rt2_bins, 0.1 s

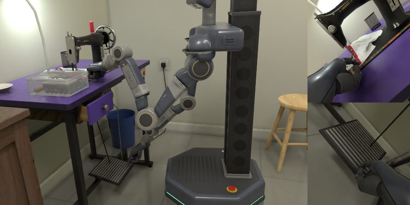R 453 -219 138, -6 0 -100, 99 11 -6, 0, tips 33 78 95, 28 106 123, 5 40 64, -10 38 58, -22 38 54. L 561 81 748, 34 -13 -93, -87 33 -37, 0, tips 33 -78 95, 29 -110 121, 5 -40 64, -10 -37 59, -22 -37 54. Base. Camera 107 1309 1067, 14 -94 -32, -99 -13 -5

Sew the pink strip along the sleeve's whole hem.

0 128 128 128 128 128 128 255 128 128 128 128 128 127 128 128 128 128 128 128 128 128 128 129 128 128 128 128 128 255 128 128 128 128 128 128 128 128 128 128 128 128 128 128 128 128 128 128
